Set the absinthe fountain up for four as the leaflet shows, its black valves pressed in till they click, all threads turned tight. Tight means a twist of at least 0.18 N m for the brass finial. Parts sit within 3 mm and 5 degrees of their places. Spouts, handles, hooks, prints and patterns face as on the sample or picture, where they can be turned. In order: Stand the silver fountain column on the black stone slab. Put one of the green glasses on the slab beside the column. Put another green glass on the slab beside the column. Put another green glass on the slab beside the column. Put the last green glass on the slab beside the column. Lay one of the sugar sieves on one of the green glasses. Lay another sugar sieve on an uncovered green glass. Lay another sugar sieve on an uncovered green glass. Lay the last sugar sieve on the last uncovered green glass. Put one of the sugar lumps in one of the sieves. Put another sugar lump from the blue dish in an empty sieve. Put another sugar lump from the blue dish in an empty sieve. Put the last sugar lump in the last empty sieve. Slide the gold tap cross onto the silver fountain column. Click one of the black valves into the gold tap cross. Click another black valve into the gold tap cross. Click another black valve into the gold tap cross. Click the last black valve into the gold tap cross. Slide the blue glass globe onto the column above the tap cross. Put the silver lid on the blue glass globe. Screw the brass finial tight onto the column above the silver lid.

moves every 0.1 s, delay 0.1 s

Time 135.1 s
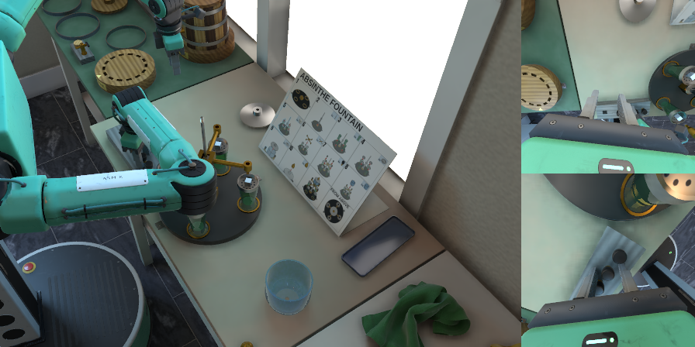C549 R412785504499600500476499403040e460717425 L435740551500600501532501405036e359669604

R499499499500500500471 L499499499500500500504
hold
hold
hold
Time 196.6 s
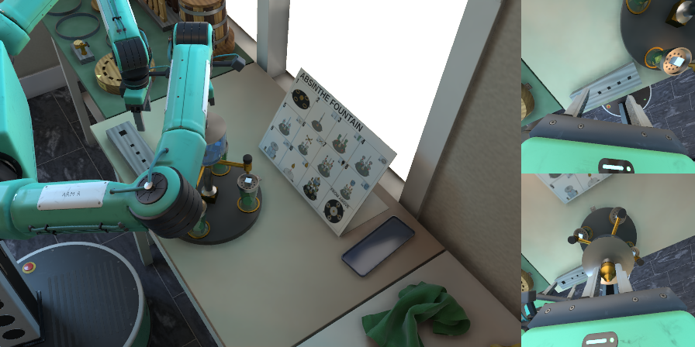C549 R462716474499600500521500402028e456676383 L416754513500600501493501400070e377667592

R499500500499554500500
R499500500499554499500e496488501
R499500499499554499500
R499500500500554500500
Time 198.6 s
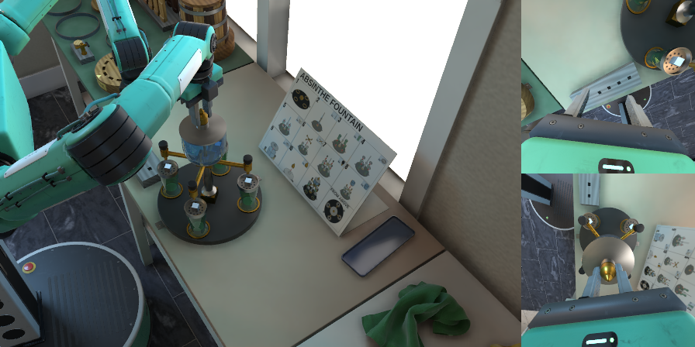C549 R462716474499600500563501578028e439644385 L416754513500600501493501400070e377667592

R499500499499555499500e485480513
R499500499500555499500
R499499499500542500500
R499499499500519500500
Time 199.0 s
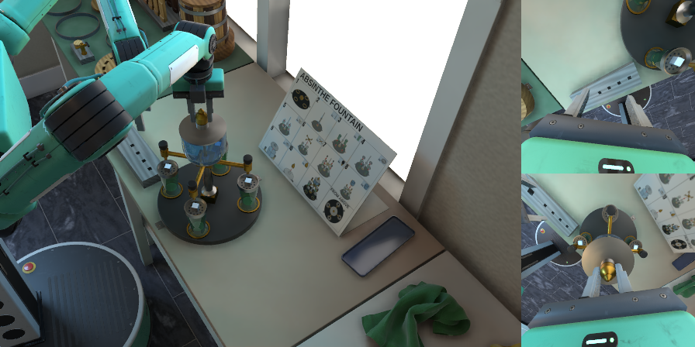C549 R462716474499600499600501506028e432636389 L416754513500600501493501400070e377667592

hold
hold
R499499499500500499500
hold
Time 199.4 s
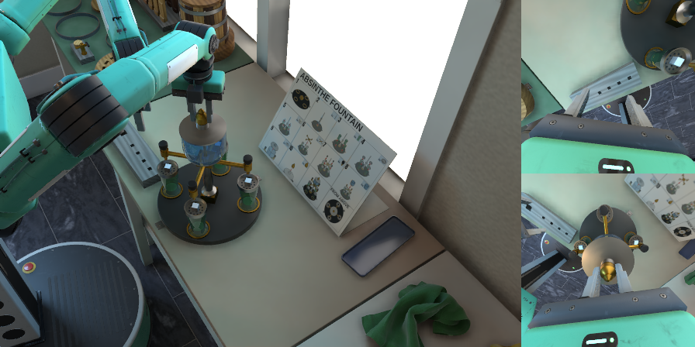C549 R462716474499600499599501489028e431634390 L416754513500600501493501400070e377667592

hold
R500499499500500500516
hold
hold
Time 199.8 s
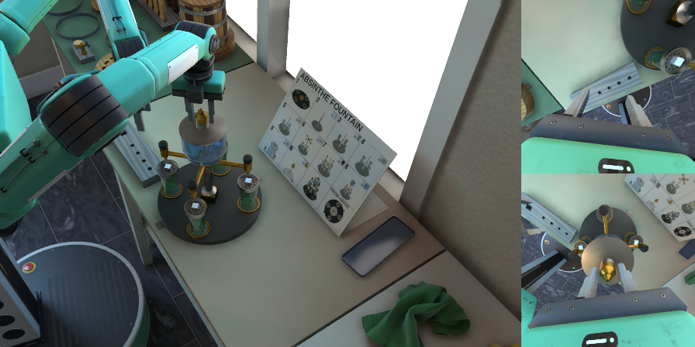C549 R462716474499600499599501489044e431634390 L416754513500600501493501400070e377667592

hold
R498500500500488499500
R499500500500466500500
R499499499500451500500e516518493
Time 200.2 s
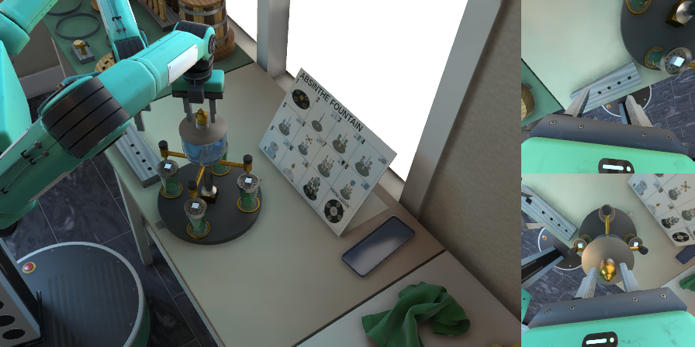C549 R462716474500600499600500504044e431635390 L416754513500600501493501400070e377667592

R500499499500446500500
R499499500500445500500
R499500500500446500500
R499500499500446500500e514518496
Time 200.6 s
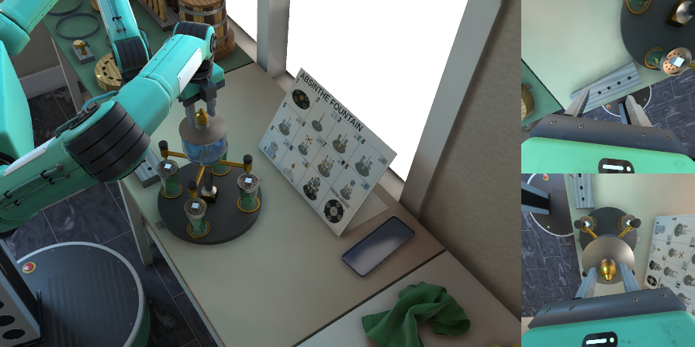C549 R462716474500600499566501575044e438643386 L416754513500600501493501400070e377667592

R499499500499446500500
R499499500500446501500
R499499500500446501500
R499499500500446500500e510515499
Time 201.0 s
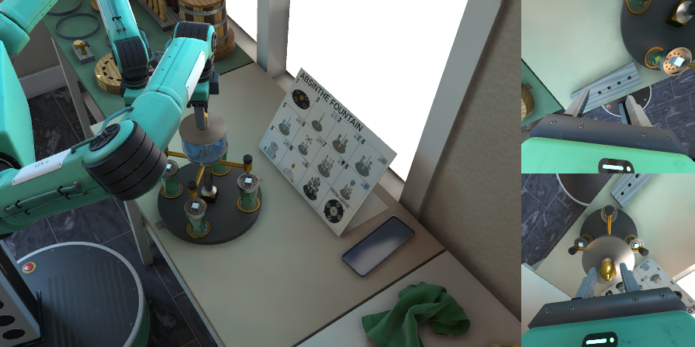C549 R462716474499600499489501599044e444651384 L416754513500600501493501400070e377667592

R498499500500446500500
R498499500500446500500
R499500500500446500500e509516500
R499500500500446501500
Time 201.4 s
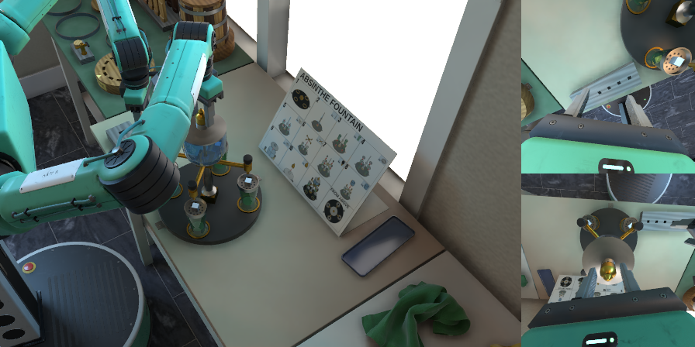C549 R462716474500600499420500560044e448658383 L416754513500600501493501400070e377667592

R498499500500446501500
R498499500500446500500e507514501
R499499500500446500500
R498499499500446500500
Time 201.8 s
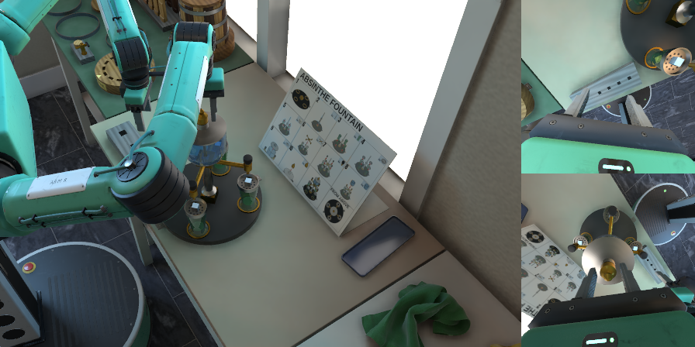C549 R462716475500600499402500482044e451664383 L416754513500600501493501400070e377667592

R498500499500445501500e506513502
R499499500500445501500
R499499500500446500500
R499499499500446500500e505511502
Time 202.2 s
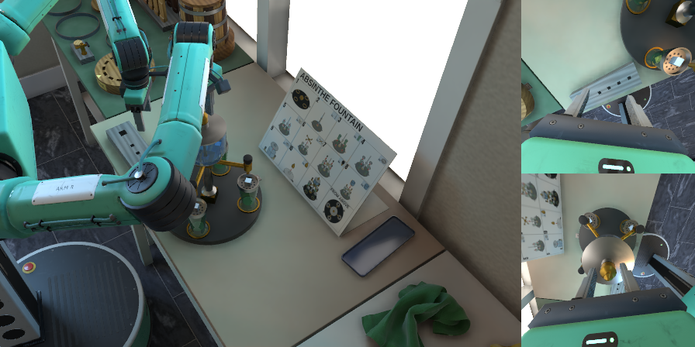C549 R462716475499600499447499415044e454670383 L416754513500600501493501400070e377667592

R498499499500446500500
R498499500500446500500
R499500500500446500500
R499500499499446500500e504510504
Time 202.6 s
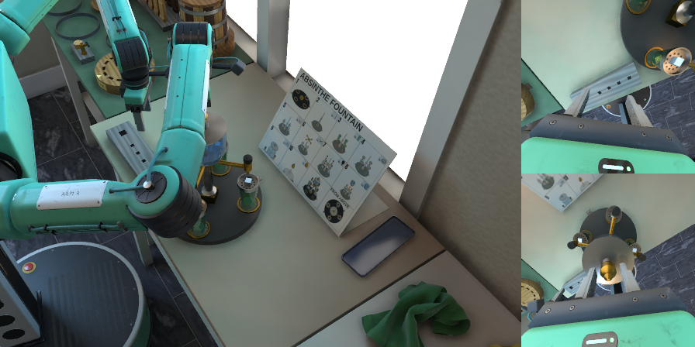C549 R462716474500600500527500404044e456675383 L416754513500600501493501400070e377667592

R499499499499446500500
R499499500500446501500
R499499500500446501500e504511503
R499499499500458500500
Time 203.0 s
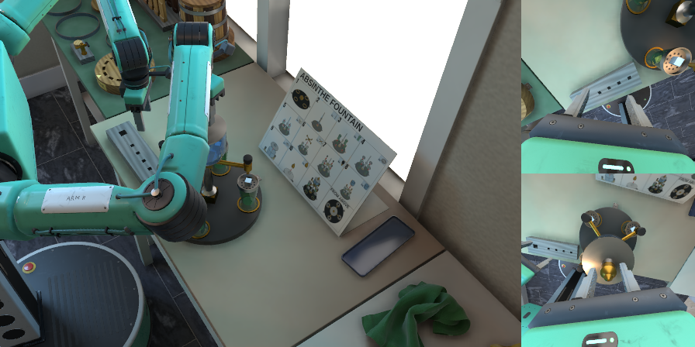C549 R462716474499600499589501454044e458680384 L416754513500600501493501400070e377667592

R499499499500480500500
R499499500500495500500
R499499500
hold
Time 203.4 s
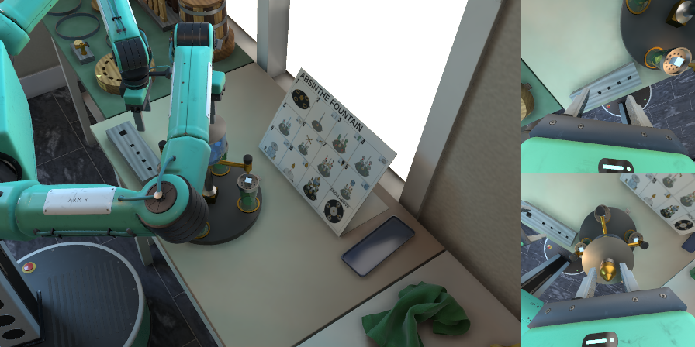C549 R462716474499600499598501481044e458682384 L416754513500600501493501400070e377667592

R498499500500500500476
hold
hold
hold
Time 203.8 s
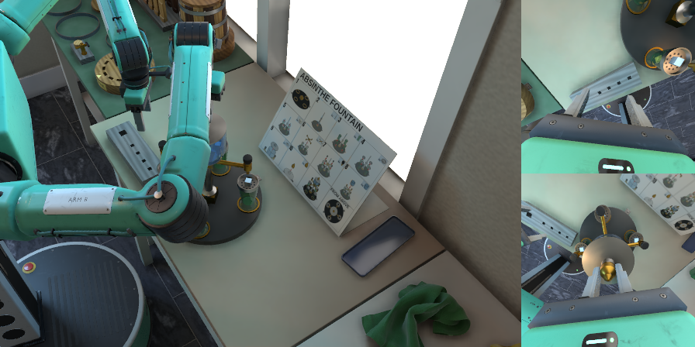C549 R462716474499600499598501481028e458682384 L416754513500600501493501400070e377667592

R499499499500512499500
R499499499500534499500
R499500500500549499500e497490499
R499500500500554499500
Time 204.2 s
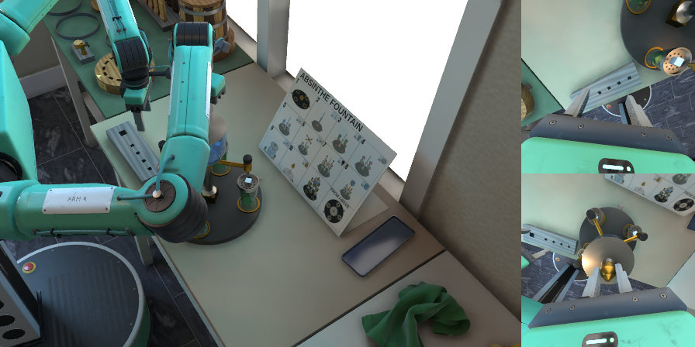C549 R462716474499600500586501449027e458681384 L416754513500600501493501400070e377667592

R499500500500554499500
R499500500499554499500e496488500
R499500500499554499500
R499500500500554499500
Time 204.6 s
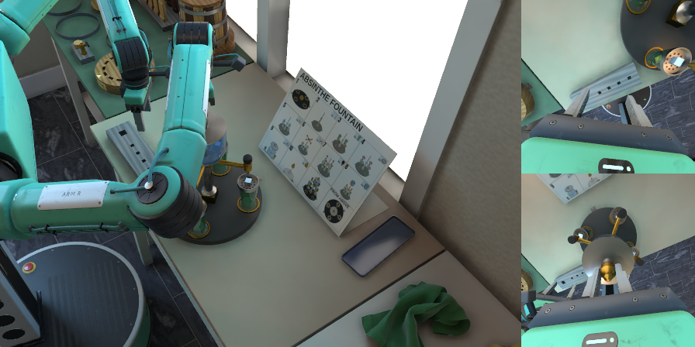C549 R462716474499600500531500405027e456676383 L416754513500600501493501400070e377667592

R499500499500554500500e496489501
R499500500500554500500
R499500500499554500500
R499500500499554500500
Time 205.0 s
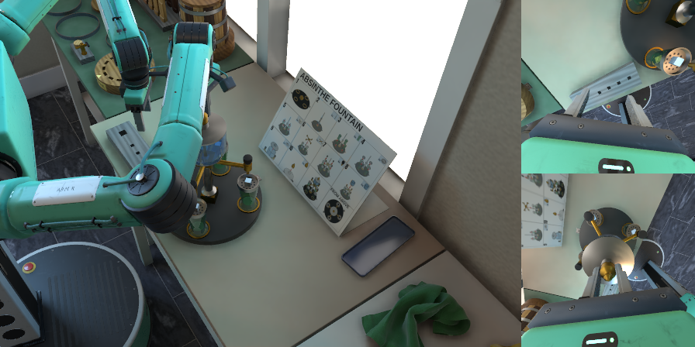C549 R462716474499600500443499418027e454671382 L416754513500600501493501400070e377667592

R499500500499554499500e495487501
R499500500500554499500
R499500500500554500500e494487501
R500500499500554500500
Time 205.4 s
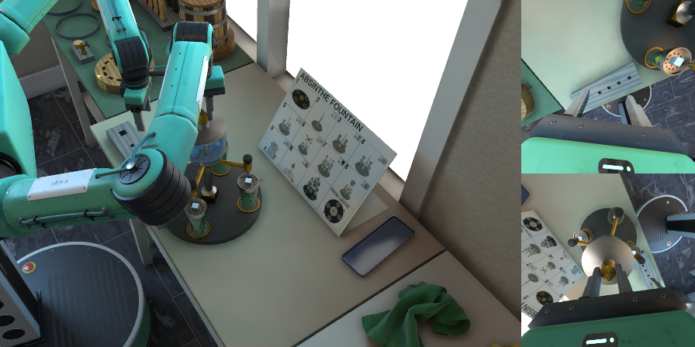C549 R462716475499600499403499476027e452665383 L416754513500600501493501400070e377667592

R499500499500554499500
R499500500500554499500e493486503
R500499500500554499500
R500499500500554499500
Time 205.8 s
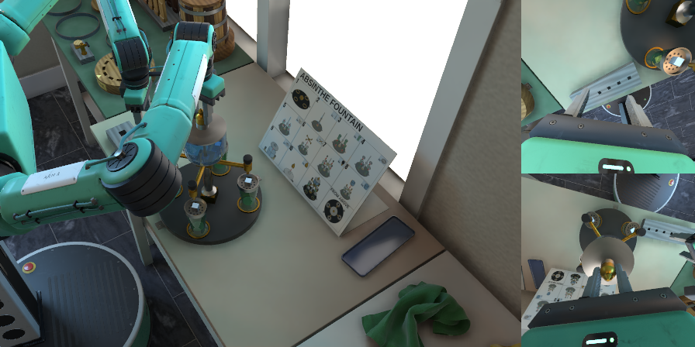C549 R462716474499600499422499563027e449659383 L416754513500600501493501400070e377667592

R500499499500554499500e492484504
R499499499499554499500
R499499499499554499500
R499499499499554499500e489484506
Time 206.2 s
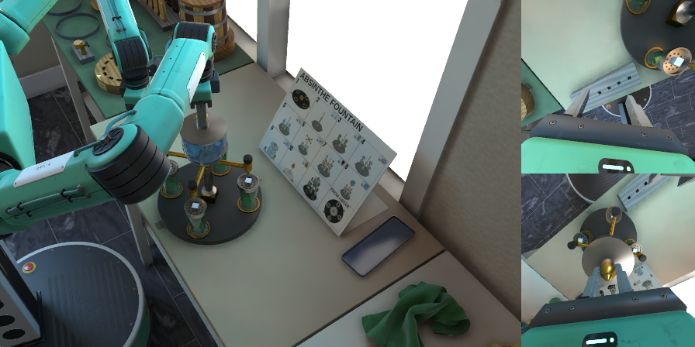C549 R462716474499600500483500599027e445652383 L416754513500600501493501400070e377667592

R499499499499554499500
R499499499499554499500
R499499499500554500500e488482509
R499499499500554500500
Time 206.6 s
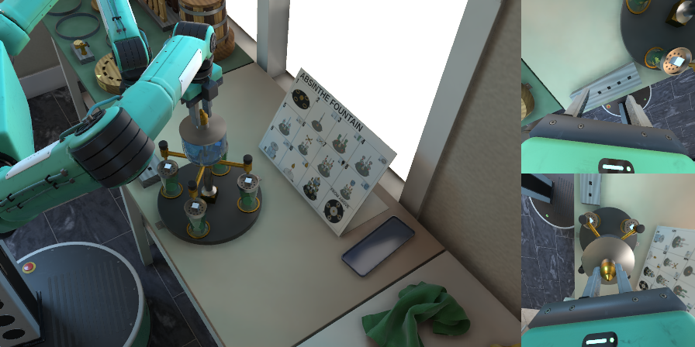C549 R462716474499600499569501573027e440645385 L416754513500600501493501400070e377667592

R499499499500554499500
R499499499500554499500
R499499499500541500500
R499499499500519500500
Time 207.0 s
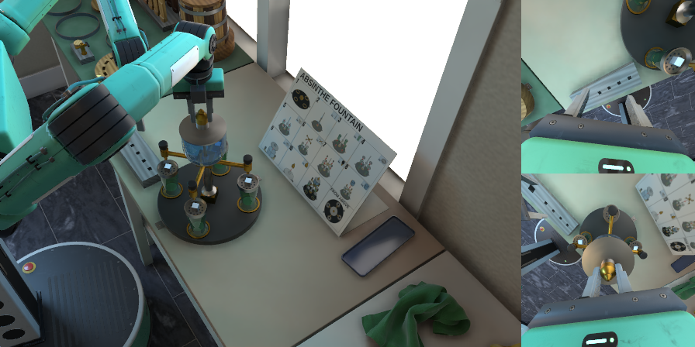C549 R462716474499600499600501502027e433637389 L416754513500600501493501400070e377667592

R499499499500505499500
hold
hold
R499499499500500500517
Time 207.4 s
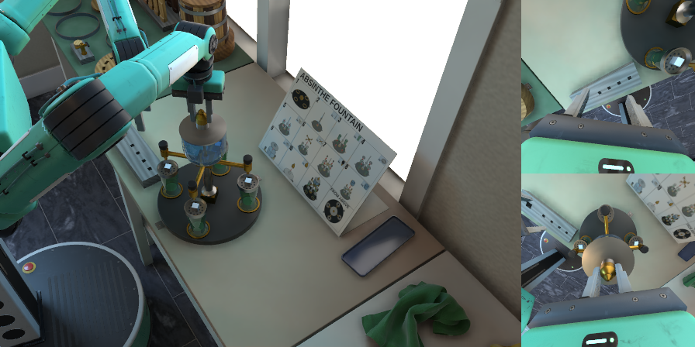C549 R462716474499600499600501492027e432635389 L416754513500600501493501400070e377667592

hold
hold
hold
R499499500500487499500
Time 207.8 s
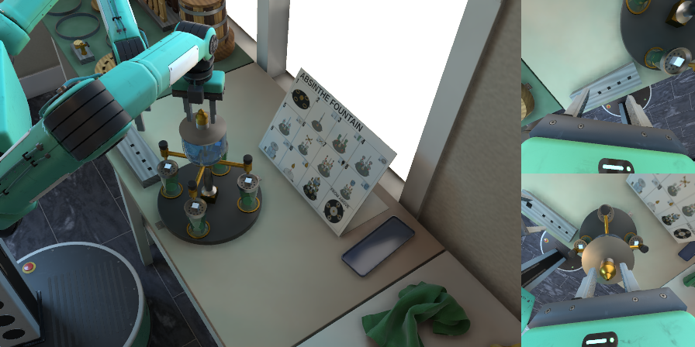C549 R462716474499600499600501492044e432635389 L416754513500600501493501400070e377667592

R499499500500466500500e510511497
R500500499499451500500
R500500499500446500500
R499499499500446500500
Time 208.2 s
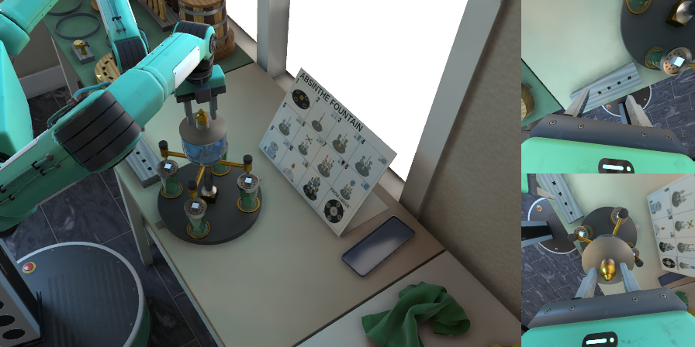C549 R462716474499600499593501536044e435639388 L416754513500600501493501400070e377667592

R499499500500447500500
R499499500500447500500e514518497
R499500500500446500500
R499500500500446501500
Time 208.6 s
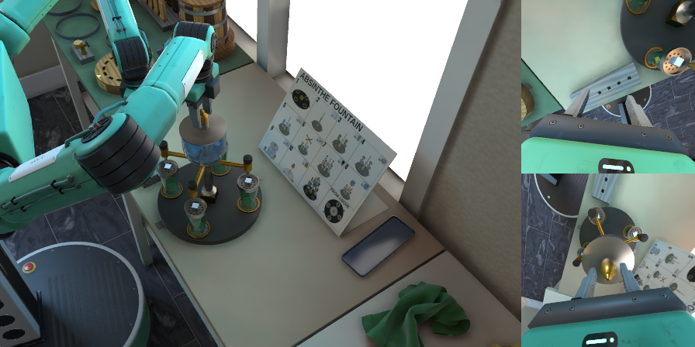C549 R462716474500600499528501596044e442647384 L416754513500600501493501400070e377667592

R499499500499446501500e511517500
R499499500500446500500
R498499500500446500500
R498499500500446500500e509515500
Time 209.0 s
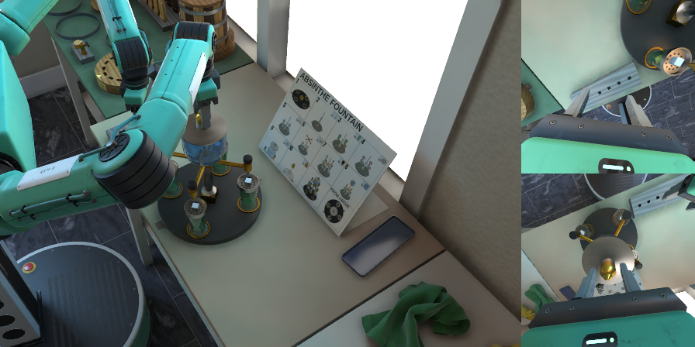C549 R462716474499600499448500586044e447655383 L416754513500600501493501400070e377667592

R499500500500446500500
R499500500500446501500
R499499500500447501500e508514501
R498499500500447500500
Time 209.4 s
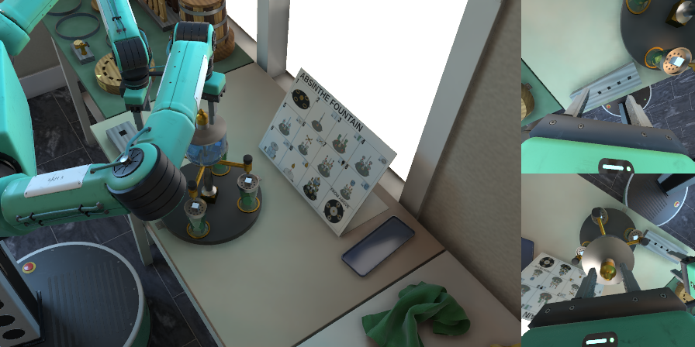C549 R462716475499600499402499520044e450662383 L416754513500600501493501400070e377667592

R498499499500446500500
R498499499500446501500e506513502
R499499500500446501500
R499499500500446500500
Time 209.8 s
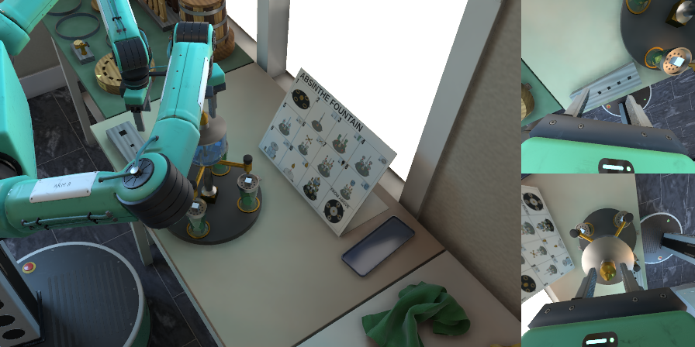C549 R462716474499600499418499443044e453667382 L416754513500600501493501400070e377667592

R499500499500446500500e505511502
R498500499500446500500
R498499500500446500500
R499499500500446501500
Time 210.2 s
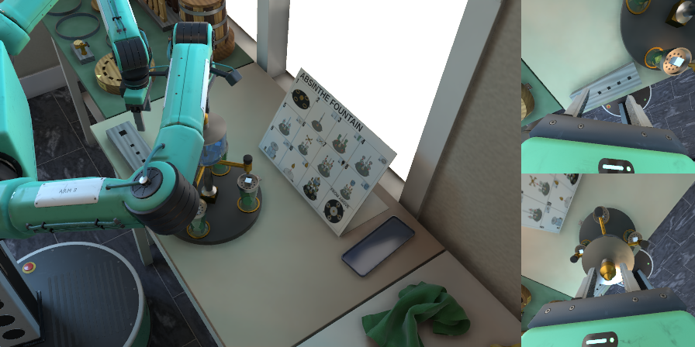C549 R462716474500600499487499401044e455672383 L416754513500600501493501400070e377667592

R499499500500446501500e504510503
R499499499500446500500
R498499499500446500500
R499500499499447500500
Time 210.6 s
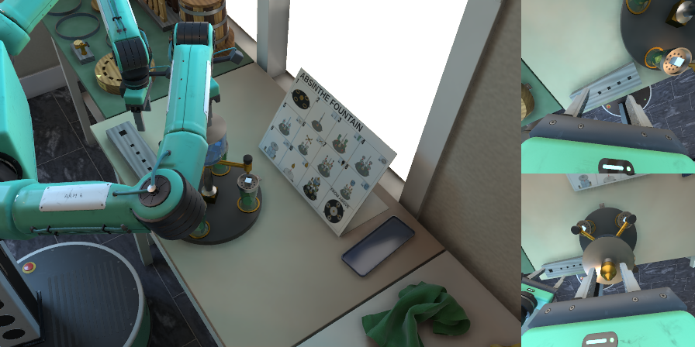C549 R462716474499600500564500423044e457677383 L416754513500600501493501400070e377667592

R499499500500446500500e503508504
R499499500500458500500
R499499499500480500500
hold
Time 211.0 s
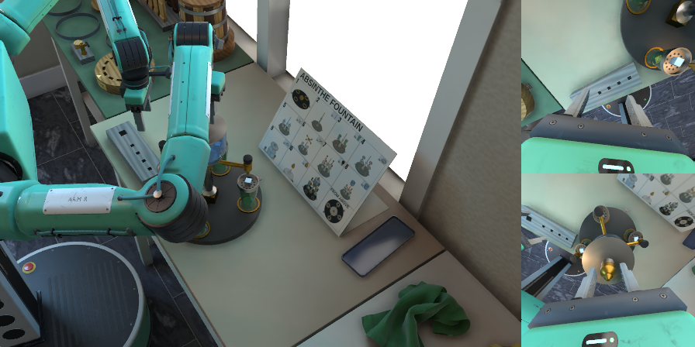C549 R462716474499600499598501480044e458681384 L416754513500600501493501400070e377667592

hold
hold
R499499500500500500475
hold
hold
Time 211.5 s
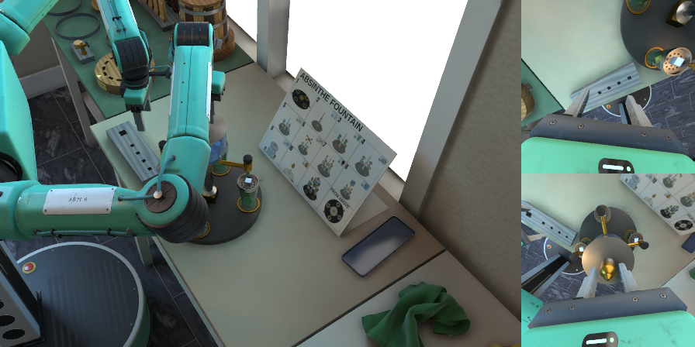C549 R462716474499600499598501481030e458682384 L416754513500600501493501400070e377667592

hold
R498499500500513499500
R498499500500535499500
R499499500500549499500
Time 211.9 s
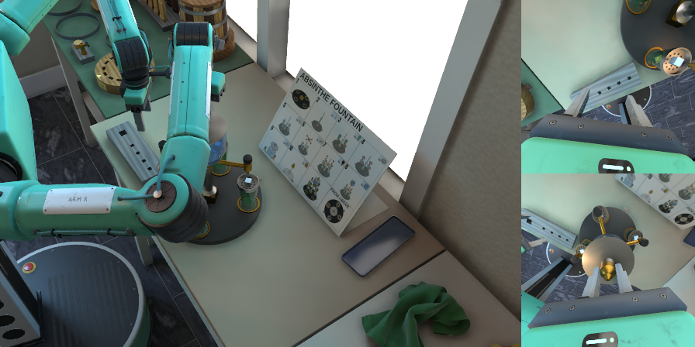C549 R462716474499600499594500466028e458681384 L416754513500600501493501400070e377667592

R499500500500553499500e497490499
R499500500500554499500
R499500500500554499500
R499500500500554499500e496488500
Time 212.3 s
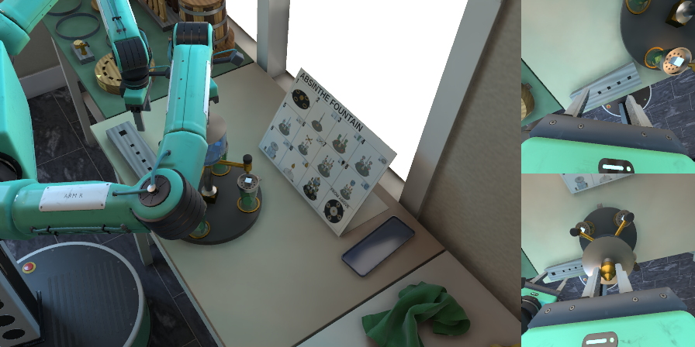C549 R462716474499600500541500409028e457677384 L416754513500600501493501400070e377667592

R499500500500554500500
R499499500500555500500
R499499500500556500500e496489501
R499499500499556499500
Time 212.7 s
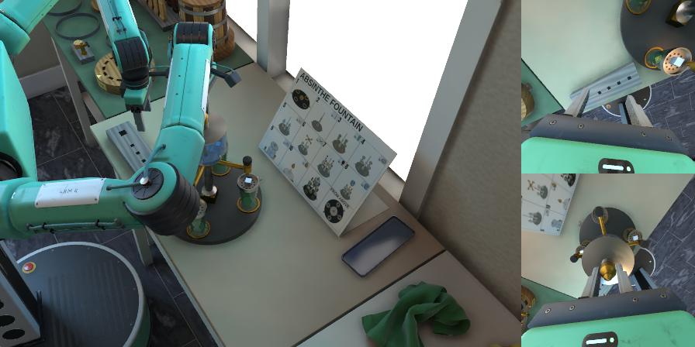C549 R462716474499600500462500408029e455673383 L416754513500600501493501400070e377667592

R499499500499555499500
R499499500500556499500e494487500
R499499499501556500500
R499499499500556500500
